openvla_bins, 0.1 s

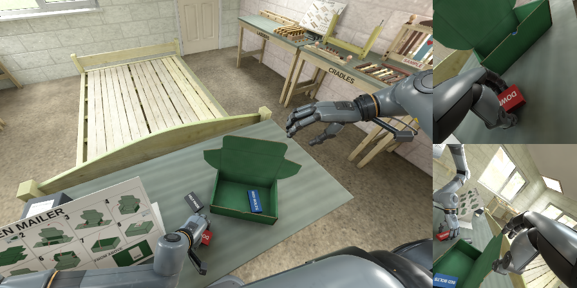R 240 -20 496, -41 56 72, -90 -38 -21, 60, tips 16 8 123, 27 85 125, 6 85 124, -16 85 121. L -57 334 649, 1 67 74, -39 68 -62, 54, tips 17 -11 124, 27 -81 125, 6 -82 125, -16 -82 121. Base. Head -15 48. Camera 1506, 0 -67 -74

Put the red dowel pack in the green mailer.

128 128 128 128 128 128 160 128 128 128 128 128 128 128 128 128 128 128 128 128 128 128 128 128 128 122 128 128 128 128 129 128 128 129 128 128 129 128 128 128 128 128 128
